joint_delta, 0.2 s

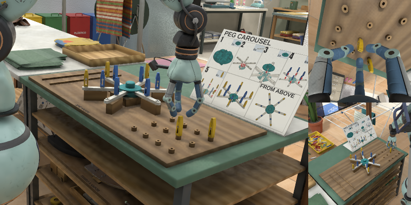R joints 25 25 108 5 40 -28, 420 -197 941, 1 0 -100, 100 0 1, 31, tips 0 -23 146, 21 12 147, -20 12 146. Torso joints 285. Base. Camera -295 -907 1302, 62 71 -32, 77 -63 8

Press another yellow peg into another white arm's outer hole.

R497526506503467499492t500503499i496498499m504498499
